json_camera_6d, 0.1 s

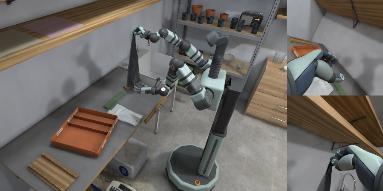R -75 -488 1570, -78 16 61, -8 -98 16, 0, tips 14 44 100, 18 49 106, 4 42 104, -10 41 103. L -42 -74 1502, -62 -40 68, 79 -37 49, 44, tips 12 -11 105, 18 -68 105, 4 -68 106, -11 -68 102. Base. Camera 2039, 3 -78 -62
{"right": {"position": [-0.075, -0.488, 1.570], "rotation": [-0.626, -0.070, -0.777, -0.082, -0.984, 0.155], "gripper": 0.000, "thumb": [0.014, 0.044, 0.100], "index": [0.018, 0.049, 0.106], "middle": [0.004, 0.042, 0.104], "ring": [-0.010, 0.041, 0.103]}, "left": {"position": [-0.042, -0.074, 1.502], "rotation": [-0.050, -0.836, -0.546, 0.786, -0.370, 0.495], "gripper": 0.044, "thumb": [0.012, -0.011, 0.105], "index": [0.018, -0.068, 0.105], "middle": [0.004, -0.068, 0.106], "ring": [-0.011, -0.068, 0.102]}, "base": [0.000, 0.000, 0.000]}

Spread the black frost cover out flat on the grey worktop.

{"right": {"position": [-0.070, -0.482, 1.563], "rotation": [-0.622, -0.182, -0.762, 0.002, -0.973, 0.231], "gripper": 0.000, "thumb": [0.017, 0.066, 0.085], "index": [0.017, 0.027, 0.095], "middle": [0.004, 0.036, 0.100], "ring": [-0.010, 0.041, 0.103]}, "left": {"position": [-0.041, -0.074, 1.502], "rotation": [-0.052, -0.836, -0.546, 0.786, -0.371, 0.494], "gripper": 0.044, "thumb": [0.012, -0.011, 0.105], "index": [0.018, -0.068, 0.105], "middle": [0.004, -0.068, 0.106], "ring": [-0.011, -0.068, 0.102]}, "base": [0.000, 0.000, 0.000]}
